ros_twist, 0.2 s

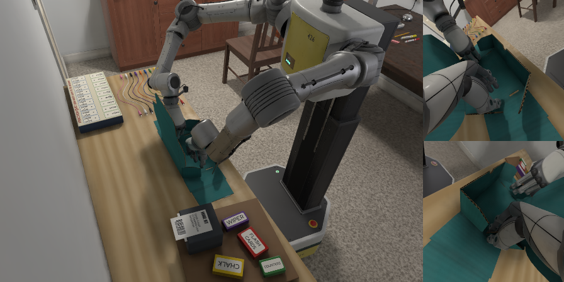R 567 -144 19, 20 -13 -97, -16 97 -16, 0, tips 17 40 134, 24 53 134, 5 53 134, -11 47 60. L 523 63 50, -1 14 -99, -9 99 14, 25, tips 15 -30 134, 27 -71 135, 7 -71 135, -11 -43 71. Base. Camera 778 806 911, -27 -67 -69, -94 35 3

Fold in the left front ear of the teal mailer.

right_twist: {linear: {x: 0.000, y: -0.002, z: 0.000}, angular: {x: 0.00, y: 0.00, z: 0.00}}
right_gripper: {position: 0.000}
right_thumb: {thumb_x: 0.000, thumb_y: 0.000, thumb_z: 0.000}
right_index: {index_x: 0.000, index_y: 0.000, index_z: 0.000}
right_middle: {middle_x: 0.000, middle_y: 0.020, middle_z: 0.011}
right_ring: {ring_x: 0.000, ring_y: 0.000, ring_z: 0.000}
left_twist: {linear: {x: -0.018, y: -0.012, z: 0.201}, angular: {x: 0.00, y: 0.00, z: 0.09}}
left_gripper: {position: 0.048}
left_thumb: {thumb_x: -0.005, thumb_y: 0.039, thumb_z: -0.001}
left_index: {index_x: 0.001, index_y: -0.045, index_z: 0.000}
left_middle: {middle_x: 0.002, middle_y: -0.049, middle_z: 0.000}
left_ring: {ring_x: 0.000, ring_y: 0.000, ring_z: 0.000}
cmd_vel: {linear: {x: 0.000, y: 0.000}, angular: {z: 0.00}}
